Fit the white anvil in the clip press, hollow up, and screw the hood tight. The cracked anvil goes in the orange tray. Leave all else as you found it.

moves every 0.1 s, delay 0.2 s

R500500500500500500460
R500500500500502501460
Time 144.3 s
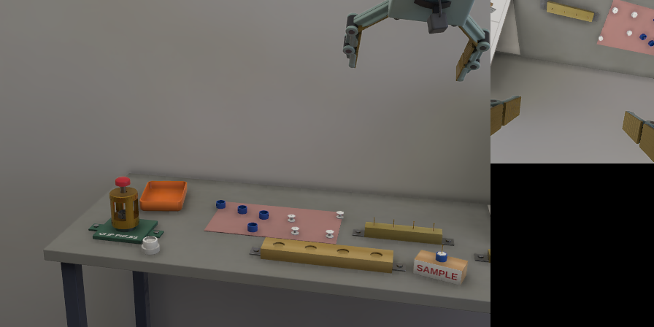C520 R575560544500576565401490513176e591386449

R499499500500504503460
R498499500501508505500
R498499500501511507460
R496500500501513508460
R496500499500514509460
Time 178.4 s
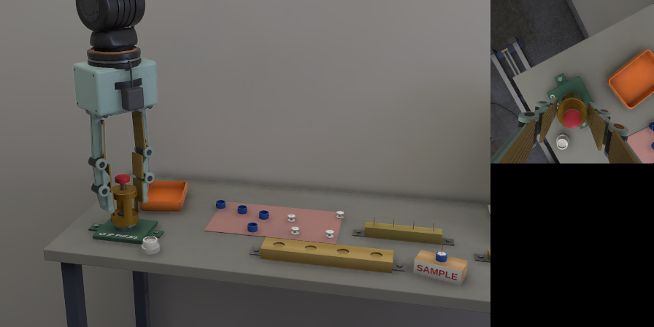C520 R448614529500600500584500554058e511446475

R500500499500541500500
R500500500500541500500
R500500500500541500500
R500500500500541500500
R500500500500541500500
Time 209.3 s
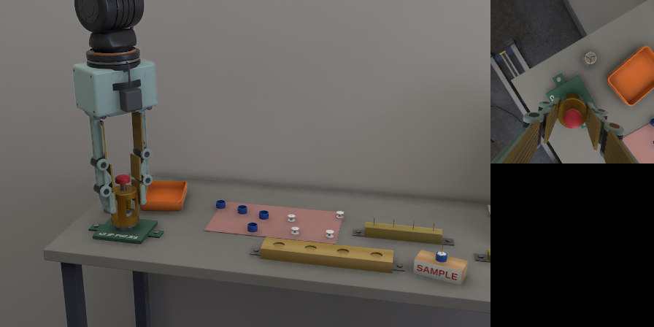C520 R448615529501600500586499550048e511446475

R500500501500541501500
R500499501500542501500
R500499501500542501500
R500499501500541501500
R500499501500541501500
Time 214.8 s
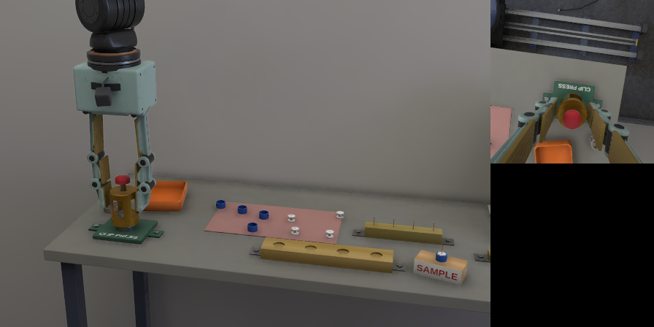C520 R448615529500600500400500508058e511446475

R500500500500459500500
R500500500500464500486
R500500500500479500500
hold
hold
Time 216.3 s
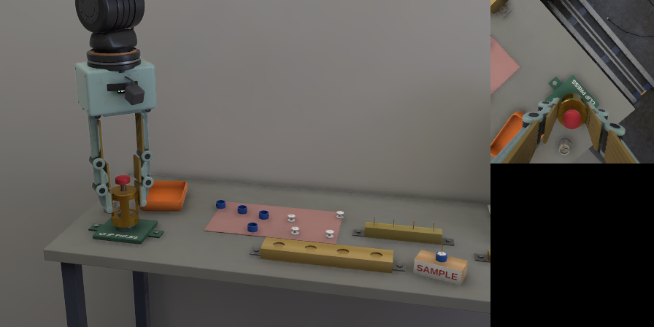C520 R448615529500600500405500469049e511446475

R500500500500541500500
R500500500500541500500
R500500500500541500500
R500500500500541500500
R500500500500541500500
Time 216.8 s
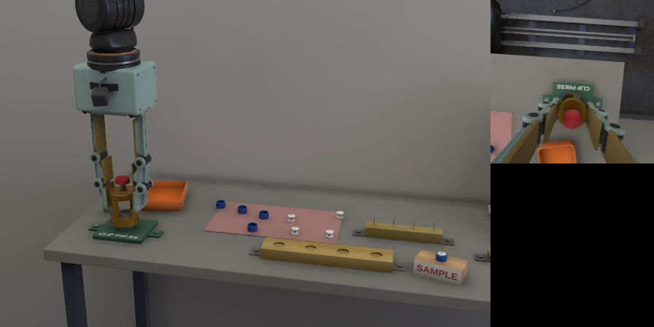C520 R448615529500600500410500544049e511446476

R500500500500541500500
R500500500500541500500
R500500500500541500500
R500500500500542500500
R500500500500542500500
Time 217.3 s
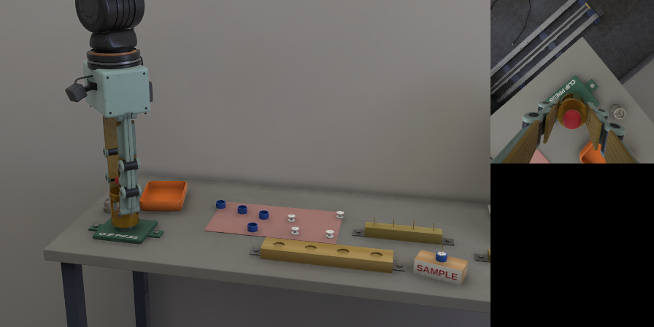C520 R448615529500600500466500594049e511446476

R500500500500541500500
R500500500500541500500
R500500500500541500500
R500500500500541500500
R500500500500541500500
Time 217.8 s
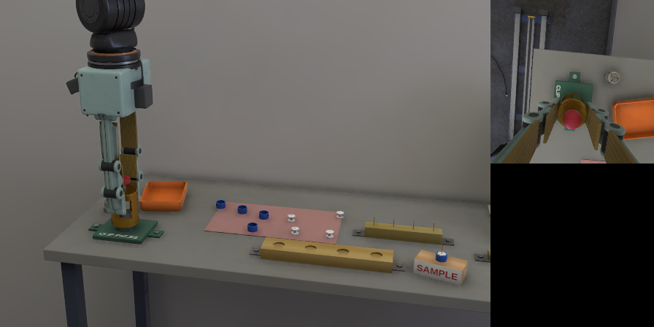C520 R448615529500600500542500591049e511446476

R500500500500541500500
R500500500500542500500
R500500500500542500500
R500500500500541500500
R500500500500541500500
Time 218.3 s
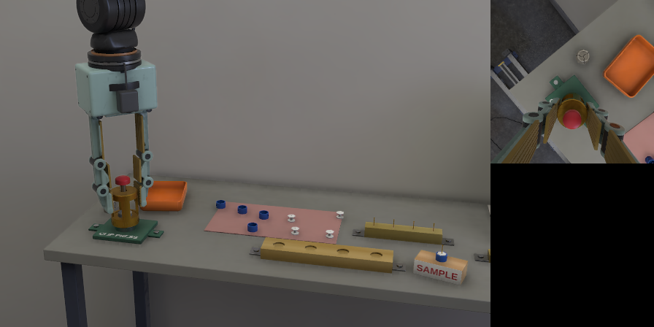C520 R448615529500600500593500536049e511446476

R500500500500541500500
R500500500500541500500
R500500500500541500500
R500500500500541500500
R500500500500542500500
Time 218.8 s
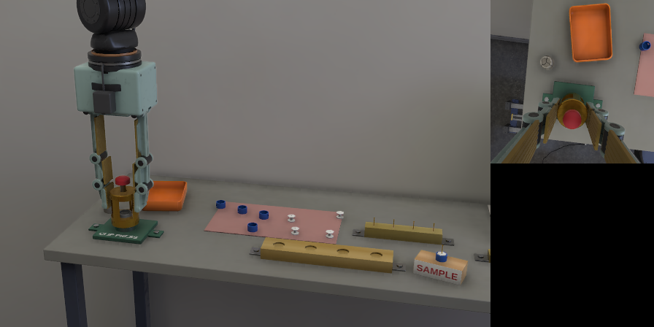C520 R448615529500600500592500461049e511446476

R500500500500542500500
R500500500500541500500
R500500500500541500500
R500500500500541500500
R500500500500541500500
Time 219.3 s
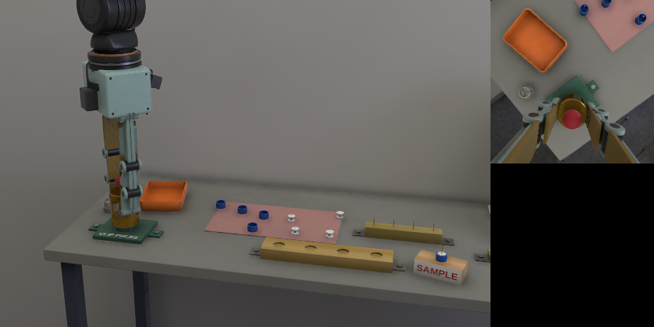C520 R448615529500600500539500408049e511446476

R500500500500541500500
R500500500500542500500
R500500500500536500510
R500500500500521500508
R500500500500502500500
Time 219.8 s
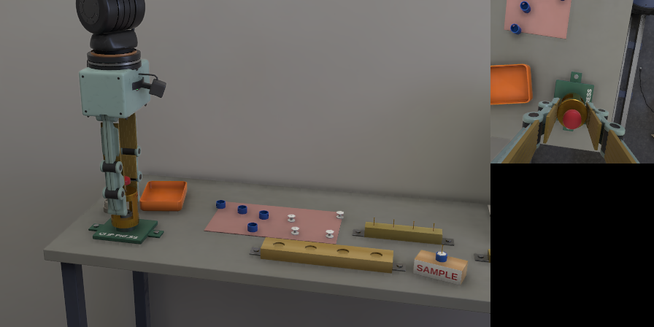C520 R448615529500600500464500407049e511446476

R500500500500481500500
R500500500500466500500
R500500500500459500500
R500500500500459500500
R500500500500459500500
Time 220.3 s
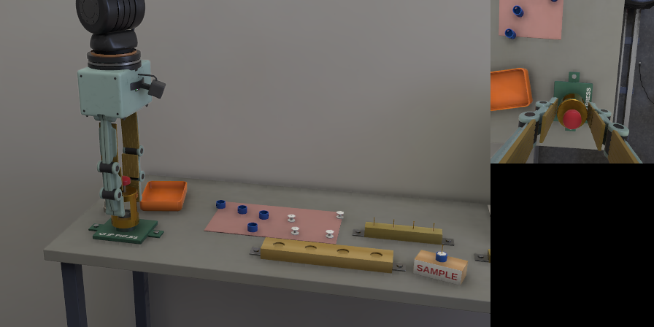C520 R448615529500600500486500401057e511446475

R500500500500459500500
R500500500500459500500
R500500500500460500500
R500500500500460500500
R500500500500460500500
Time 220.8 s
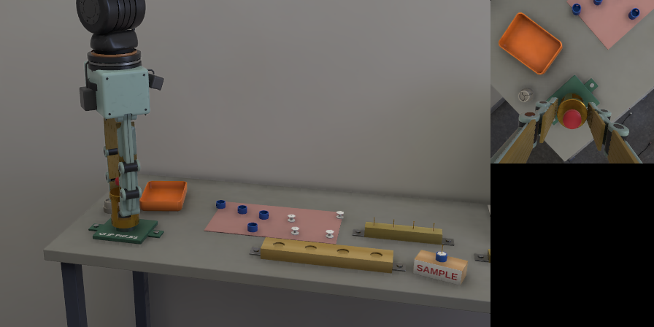C520 R448615529500600500558501419057e511446476

R500500500500460500500
R500500500500460500500
R500500500500459499500
R500500500500459499500
R500501500500460500500
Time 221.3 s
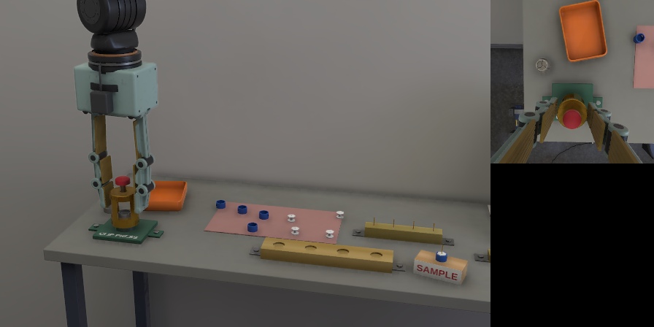C520 R448615529500600500598501481057e511446476

R500500500500460500500
R500500500500460500500
R499500500500460500500
R500500500500460500500
R500500500500459500500
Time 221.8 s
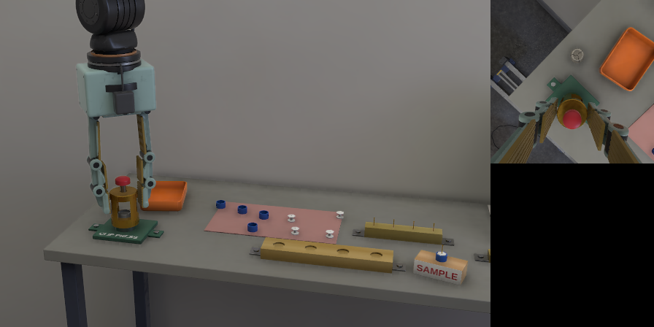C520 R448615529500600500585500553057e511447476

R500500500500459500500
R500500500500460500500
R500500500500460500500
R500500500500460500500
R500500500500460500500
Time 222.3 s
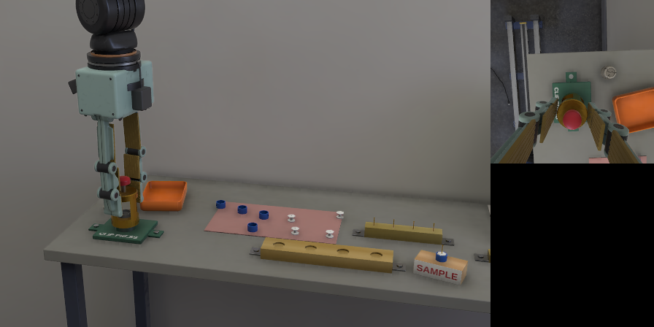C520 R448616529500600500525500597057e511447476

R500500500500460500500
R500500500500459500500
R500500500500459500500
R500500500500460500500
R500500500500460500500
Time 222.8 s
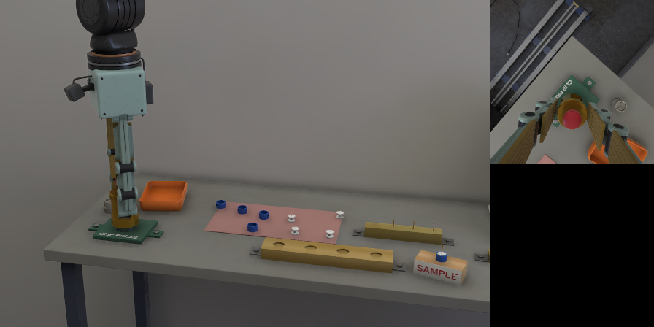C520 R448616529500600500452500588057e511447476

R500500500500460500500
R500500500500460500500
R500500500500459500500
R500500500500459500500
R500500500500460500500
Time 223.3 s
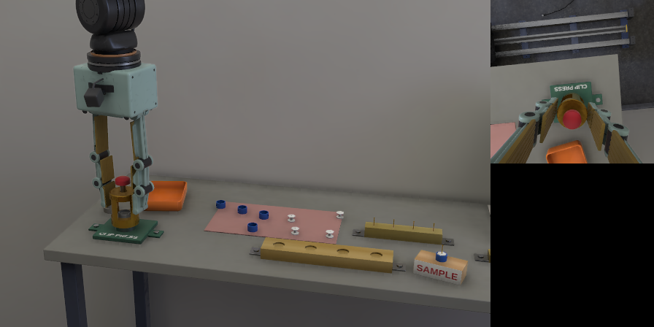C520 R448616529500600500405500531057e511447476

R500500500500461500482
R500500500500474500500
R500500500500490500500
hold
hold
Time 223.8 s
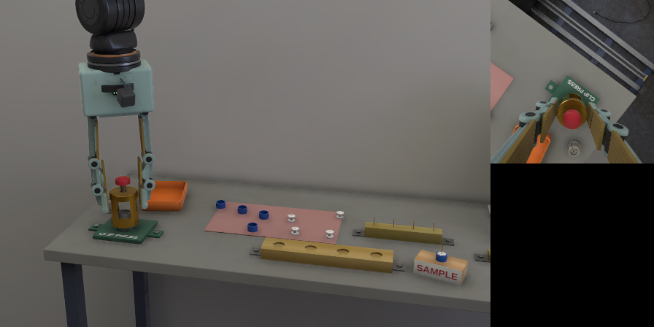C520 R448616529500600500405500470048e511447476

hold
hold
R500500500500517500500
R500500500500534500500
R500500500500541500500
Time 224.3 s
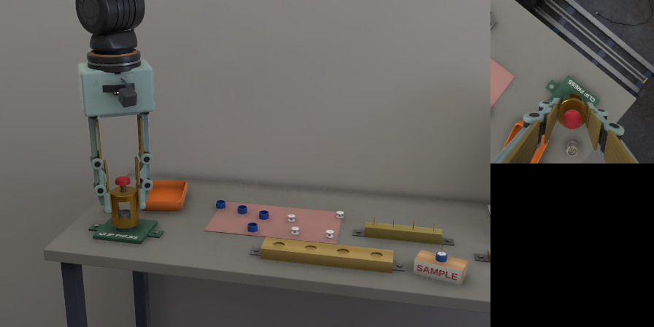C520 R448616529500600500404500472047e511447476

R500500500500541500500
R500500500500541500500
R500500500500542500500
R500500500500541500500
R500500500500541500500
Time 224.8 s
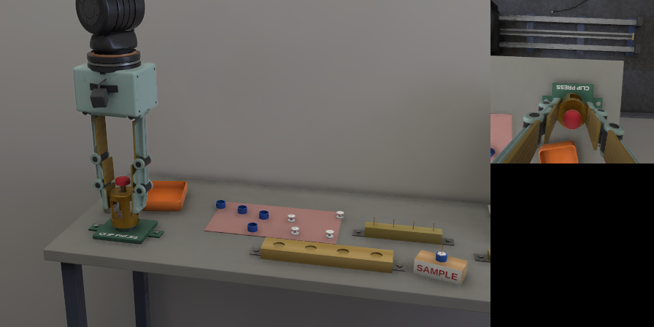C520 R448616529500600500411500546047e511447476

R500500500500541500500
R500500500500542500500
R500500500500541500500
R500500500500541500500
R500500500500541500500
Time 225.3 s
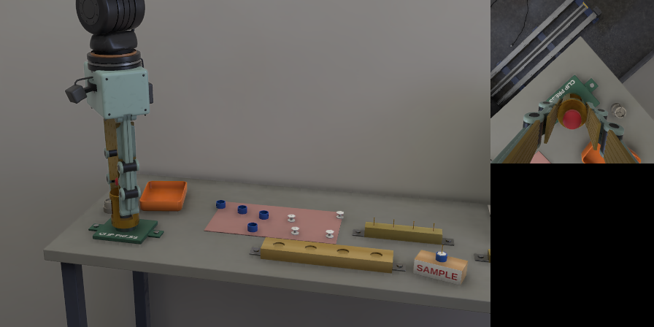C520 R448616529500600500469500595047e511447476

R500500500500541500500
R500500500500541500500
R500500500500541500500
R500500500500541500500
R500500500500542500500
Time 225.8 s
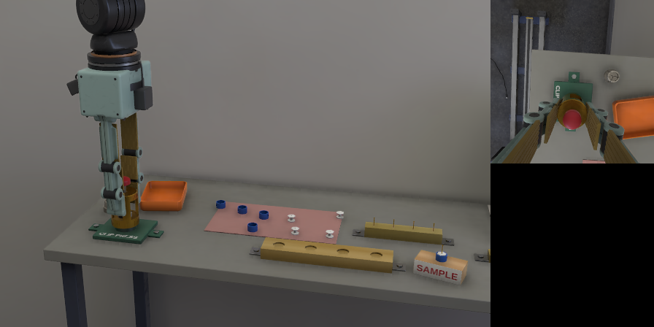C520 R448616529500600500543500590047e511447476

R500500500500541500500
R500500500500541500500
R500500500500541500500
R500500500500541500500
R500500500500541500500
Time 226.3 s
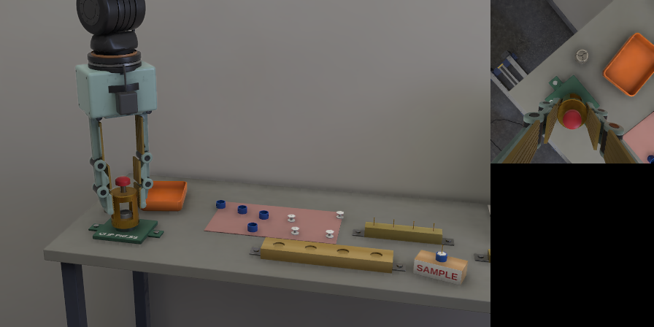C520 R448616529500600500594500534047e511447476

R500500500500541500500
R500500500500542500500
R500500500500542500500
R500500500500541500500
R500500500500541500500
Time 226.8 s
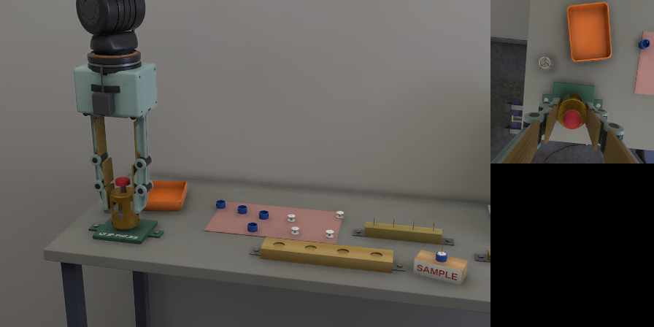C520 R448616529500600500591500459047e511447476

R500500500500538500500
R500500500500533500500
R500500500500527500500
R500500500500522500500
R500500500500519500500
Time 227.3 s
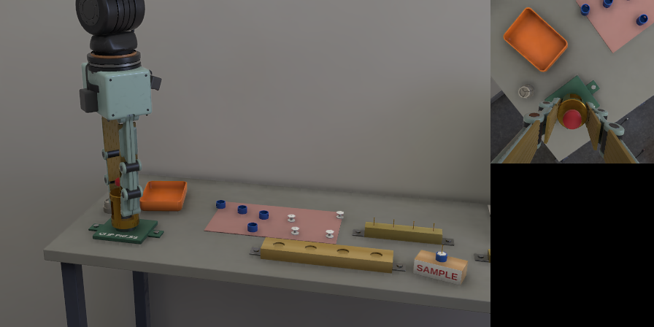C520 R448616529500600500544500410047e511447476

R500500500500516500500
R500500500500514500500
R500500500500514500500
R500500500500514500500
R500500500500514500500
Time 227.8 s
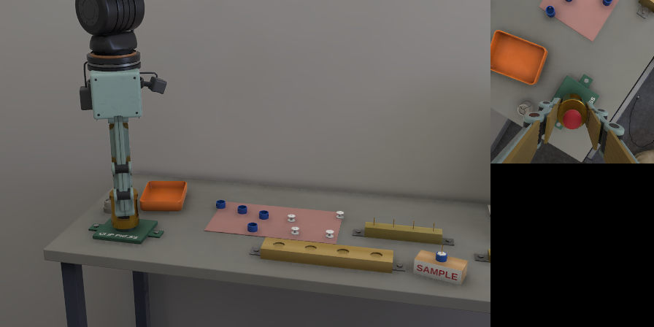C520 R448616529500600500516500401047e511447476

R500500500500513500500
R500500500500497500500
hold
hold
hold
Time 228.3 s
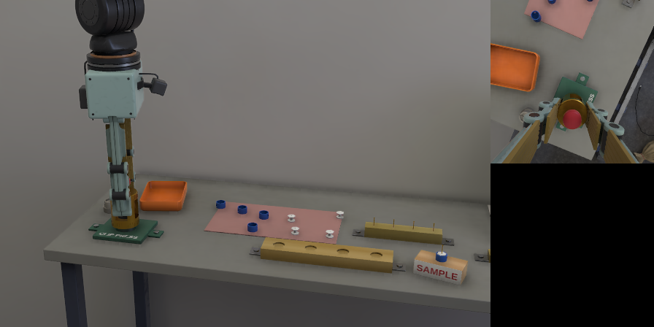C520 R448616529500600500506500400047e511447476

hold
R500500500500500500500
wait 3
R500500500500501500512
hold
hold
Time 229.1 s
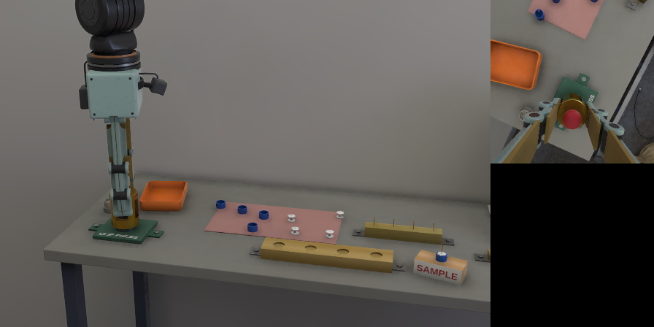C520 R448616529500600500508500400047e511447476

hold
R500500500500496500508
R500500500500482500500
R500500500500470500500
R500500500500465500500
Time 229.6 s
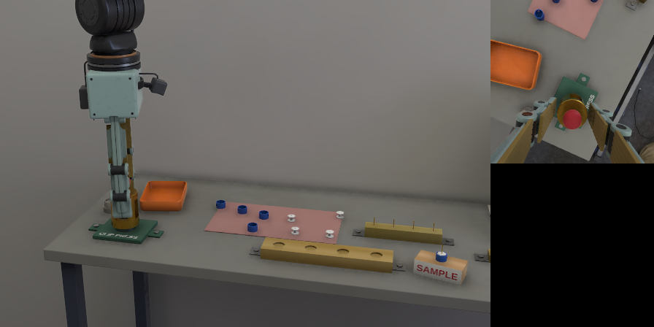C520 R448616529500600500513500401068e511447476

R500499500500463500500
R500499500500461500500
R500499500500459500500
R500500500500459500500
R500500500500459500500
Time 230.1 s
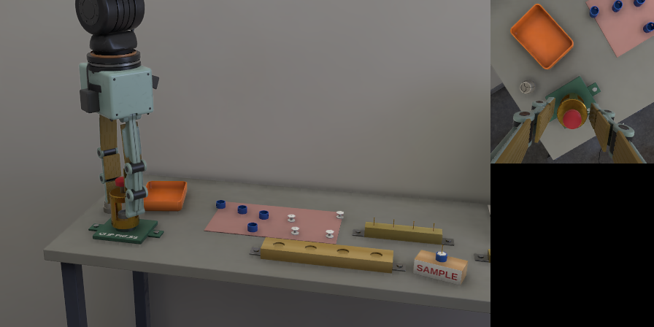C520 R448616529500600500573500431068e511447476

R500500500500459500500
R500500500500459500500
R500500500500460499500
R500495500500469499500
R500489500499479500500
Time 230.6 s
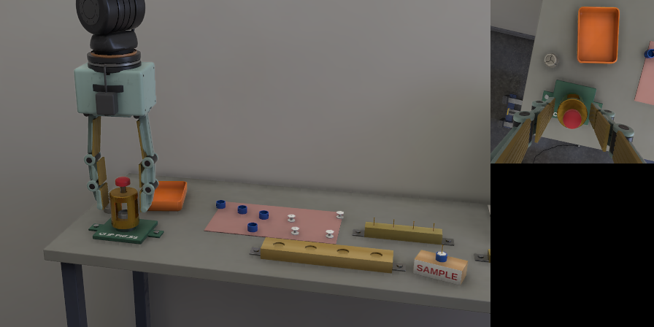C520 R448616529500600501600500501068e511447475

R500478500499485500500
R500469500500485500500
R497466505502484502500
R495470512503485503476
R489483524506487506500
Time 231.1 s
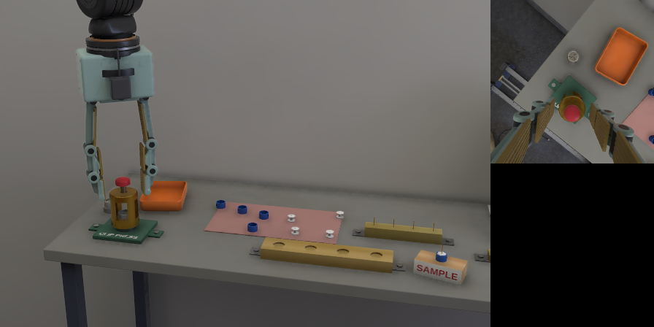C520 R448605529499600501592500538068e515439472

R483493533510490510500
R482502538512492512500
R483508539514493513500
R486517531515494514500
R490524521515495514500
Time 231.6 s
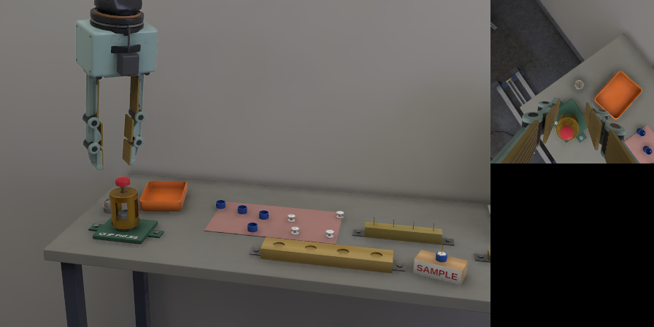C520 R441599544484598514582505557044e519437475

R495522511513496511500
R499515505509497507500
R501510502507498504500
R502511502506499502500
R500511500504498503500
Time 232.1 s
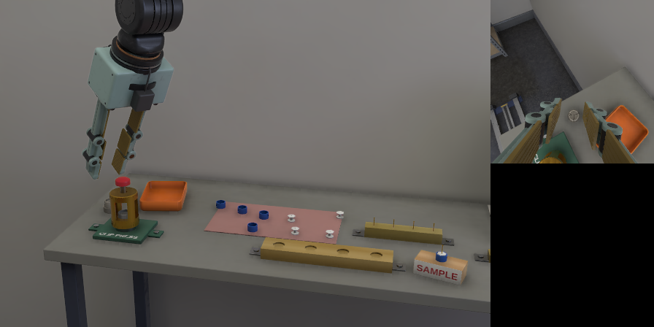C520 R437609552466589530575507566044e518440477

R498511499504498503500
R500511500504497503500
R501512501505494502500
R500511501507492501500
R500508500506494500500
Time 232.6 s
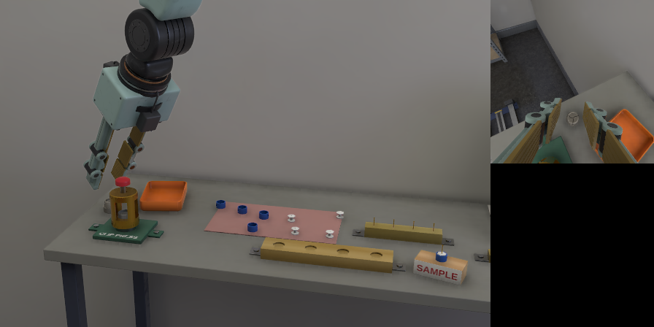C520 R437614553460584536572504569044e517444479

hold
hold
hold
R500504500500501500496
R500507500
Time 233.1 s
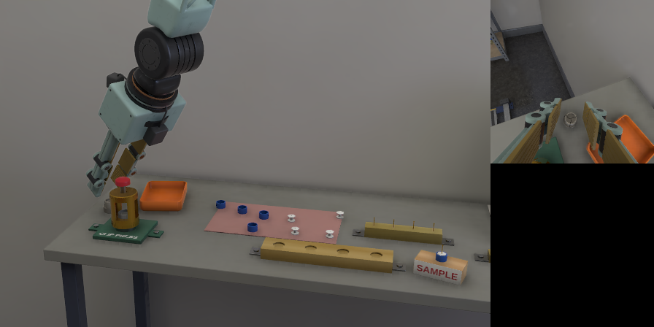C520 R437617553457582539567500574044e516445480

R500512500
R501514500
R500513500
R500509500
hold
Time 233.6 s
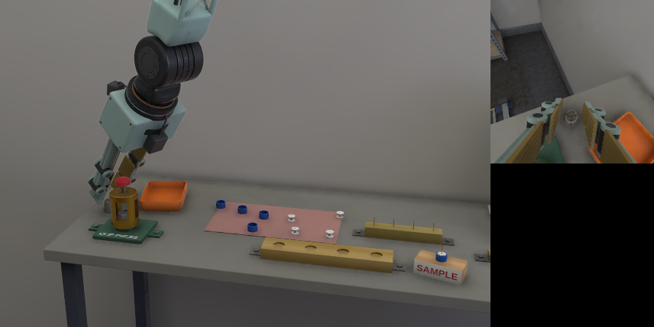C520 R437622553458582539567500574040e514450482

hold
hold
R500500500499499500481
hold
R500500500500500500500
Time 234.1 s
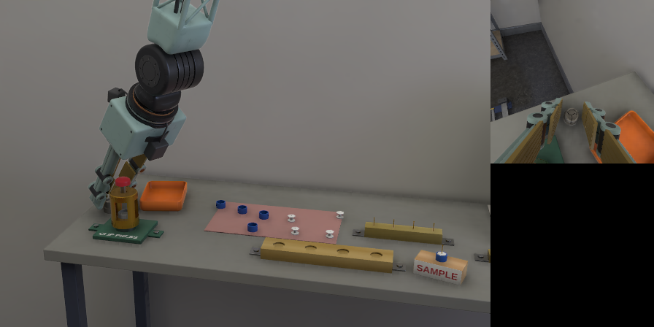C520 R437624553458582539567500574040e514450482

hold
hold
hold
R500500500500500500496
hold
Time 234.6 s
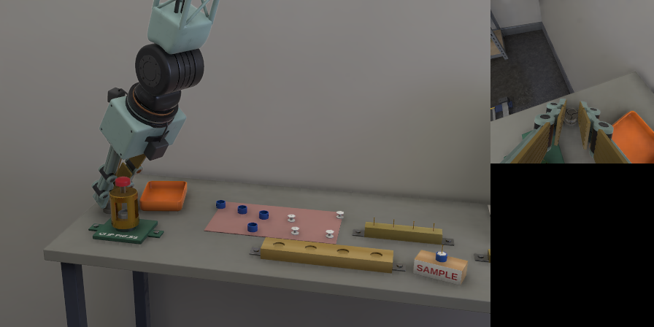C520 R437624553458582538567500574024e514450482

hold
R500496500
R501490500
R503480501500501500500
R506475504
R515477508500502499500
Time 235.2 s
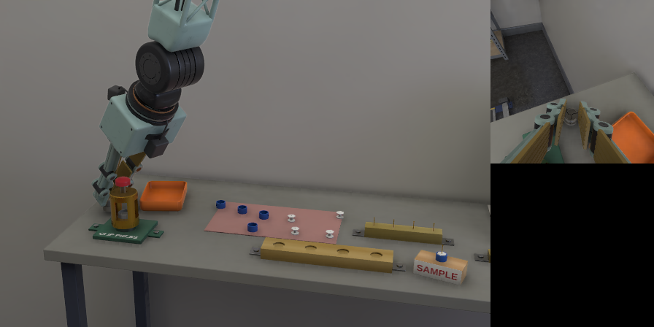C520 R437621553457582539567500574024e515447481

R526484512500503499500
R535492517500504500500
R540497520500505500500
R539503520500505500500
R532504517500505499500
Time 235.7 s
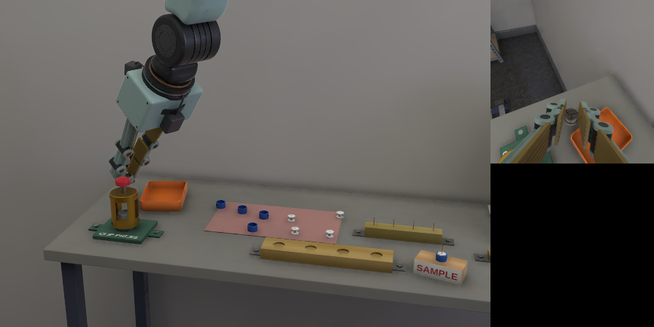C520 R450612559460582541571500570024e525440483

R521507511500504499500
R511508506
R504505502
R501501500500500500500
hold
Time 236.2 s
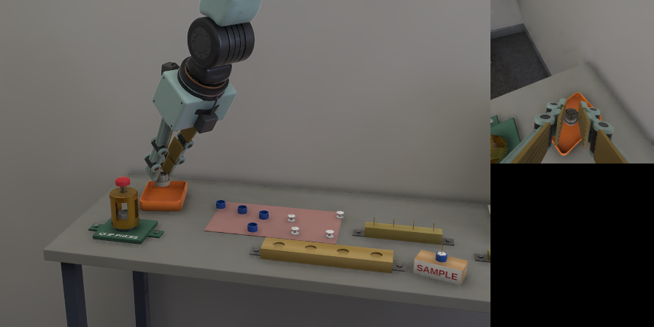C520 R462615565462582543575500566024e529441488

hold
R499504500
R500509500
R500515500
R500517500501500500500
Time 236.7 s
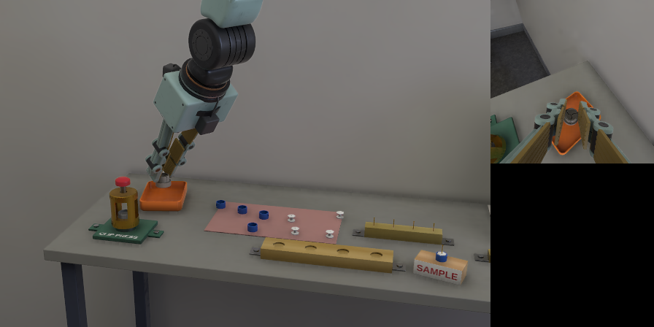C520 R462616565462582543575500566024e528442489

R500514500
R500509500500500500515
hold
R500501500
hold
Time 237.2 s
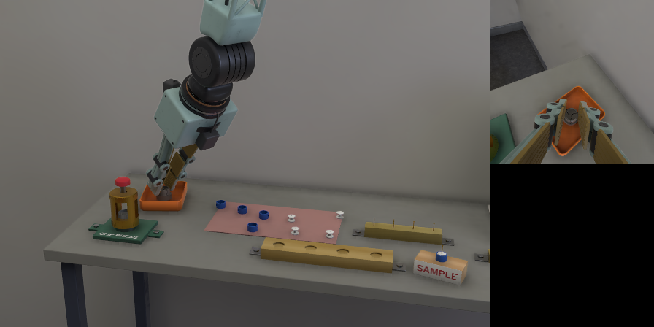C520 R462623565462582543575500566025e526447491

hold
hold
R500494500
R500487500500501500540
R501474499500501500540
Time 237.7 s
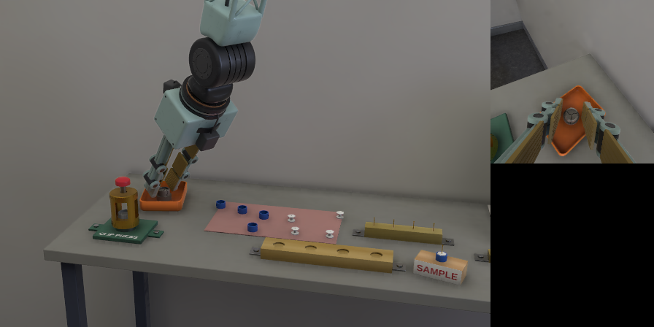C520 R462622565462582543575500566039e527446491

R502464497500500499540
R508454491500500499535
R513453485
R517459481
R517467481
